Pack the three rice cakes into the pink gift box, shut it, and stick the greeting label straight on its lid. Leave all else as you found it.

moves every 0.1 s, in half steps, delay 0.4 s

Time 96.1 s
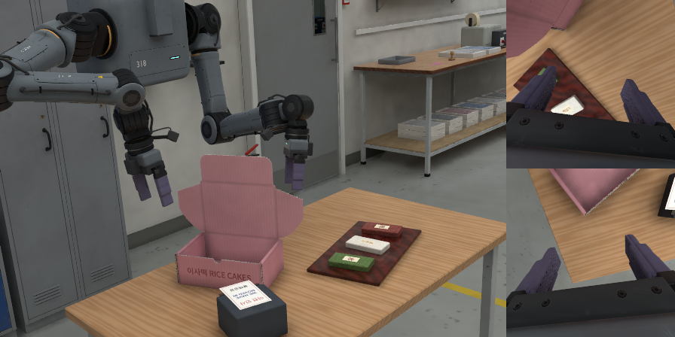C516 R433621598517599503564491424094e361538558 L520632646489598486486513598094e467603716

R535582544523456495460 L543544534495580463500
R535580544522456493500 L544540532494582464500
R532580539521456492500 L541540528494580464500
R531574537521460492467 L541540528494580461500
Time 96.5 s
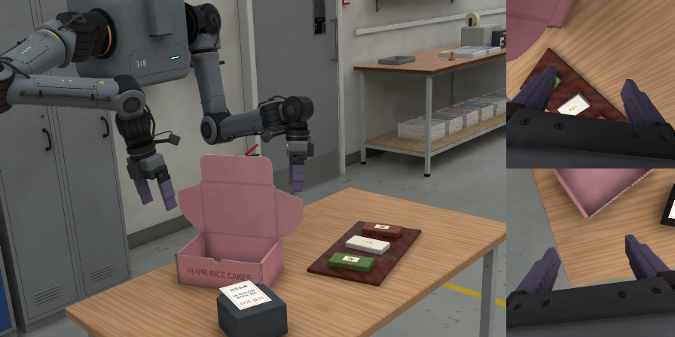C516 R435626600517598509571494430094e361539558 L523635648494599486505514599094e466603718

R518544524514476496500 L540536529495580463500
R505514508 L536532527497580462500
L529522520500580462500
L521508518503580460500
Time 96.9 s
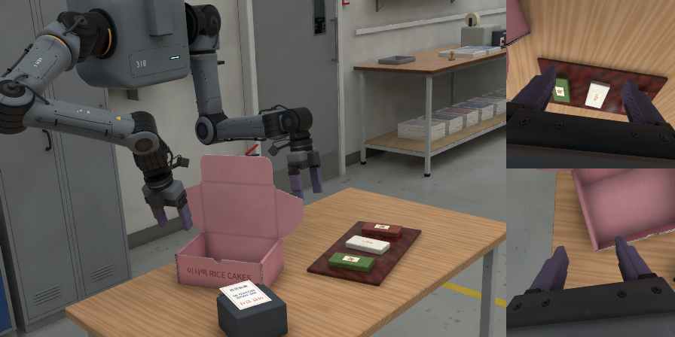C516 R443644609515594530590500457061e368549560 L532644655512597480565507576094e462605726

L513492513506578461500
L506482510509576459500
L502474506511576458500
L497468507513576456500
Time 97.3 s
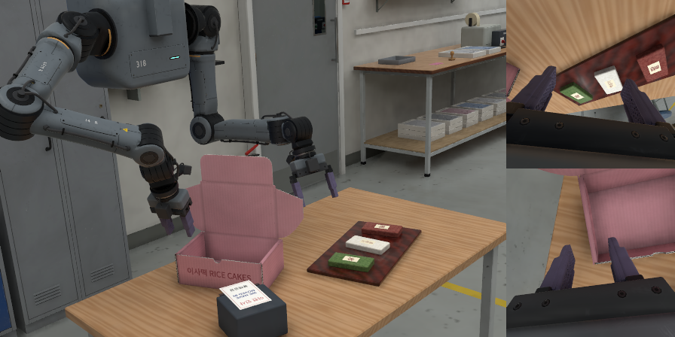C516 R444647611514593535593500463050e372553561 L540650660523592468596484524094e457606732

L496466505514576458500
L495466503514576458500
L495466503513576456500
L493468504513574456500e553472561
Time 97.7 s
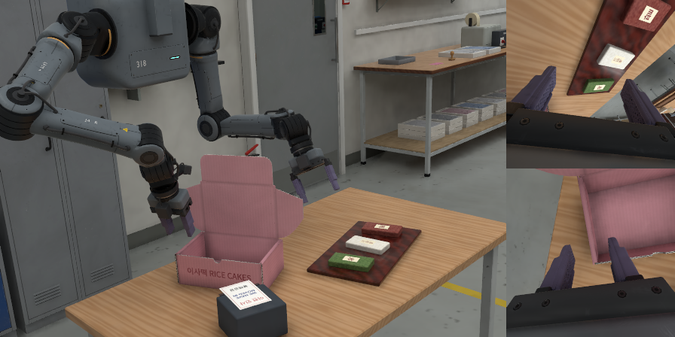C516 R444647611514593535593500463050e372553561 L541645662530586458582454466094e462605745

L493468504514574458500e552470552
L492466503514576458500e553468547
L494466506511576458500e554464544
L495472510511576458500e553462542
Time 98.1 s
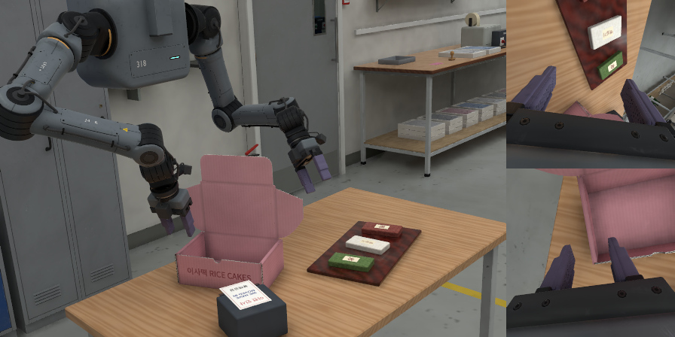C516 R444647611514593535593500463050e372553561 L539638663531580449531441425094e473601760

L500476519513576456500e548456546
L508484531510576456500e541450550
L517496553507576455500e530444562
L527508573504576455500
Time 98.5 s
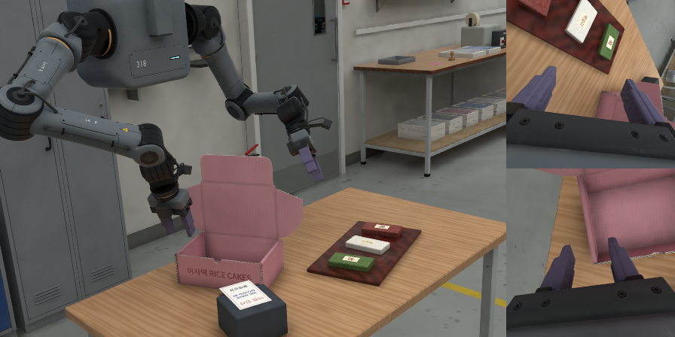C516 R444647611514593535593500463050e372553561 L538630664525576441465450421094e485594771

L535514585502576454500
L537516585499570458500
L525510555498544475500
L506504517499514491500
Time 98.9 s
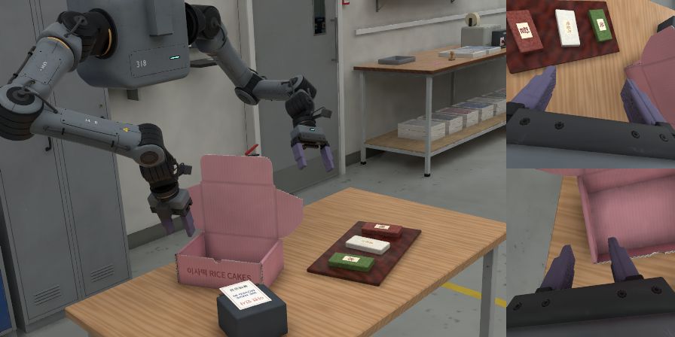C516 R444647611514593535593500463050e372553561 L540628673514574434414476455094e494583782

hold
hold
R506528513
R509558522
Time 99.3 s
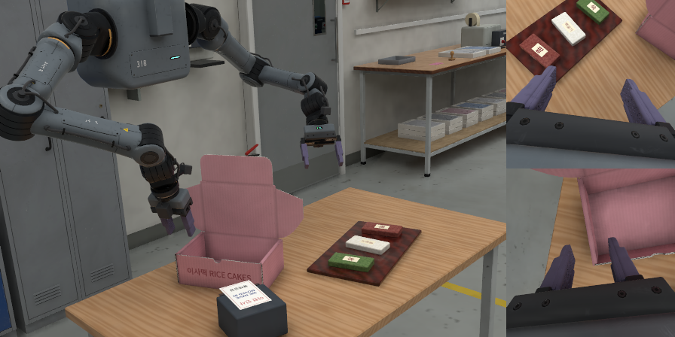C516 R444647612514593535593500463050e372553561 L547630688504572431400500494094e498570794

R508568528500498500500 L501498502
R506562525
R506548517 L500500500
R503536512499500498460
